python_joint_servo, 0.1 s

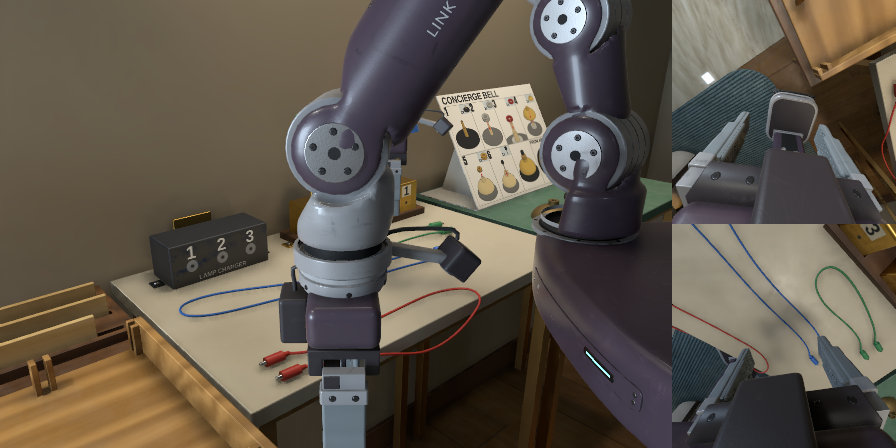R joints 45 13 14 115 -1 37 -42, 309 -444 144, -1 -1 -100, -4 -100 1, 92. L joints -9 14 13 119 1 34 8, 394 122 138, 0 0 -100, 0 -100 0, 94. Torso joints 659. Base. Camera 395 483 434, 1 -94 -34, -100 -1 -1
right.servo_j([0.788, 0.228, 0.238, 2.009, -0.020, 0.643, -0.735])
right.gripper.move(0.092)
left.servo_j([-0.154, 0.247, 0.219, 2.075, 0.023, 0.589, 0.135])
left.gripper.move(0.094)
torso.move(0.659)
base.move(0.000, 0.000, 0.000)

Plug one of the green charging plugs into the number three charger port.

right.servo_j([0.822, 0.256, 0.241, 1.981, -0.061, 0.646, -0.537])
right.gripper.move(0.052)
left.servo_j([-0.155, 0.248, 0.219, 2.074, 0.023, 0.588, 0.136])
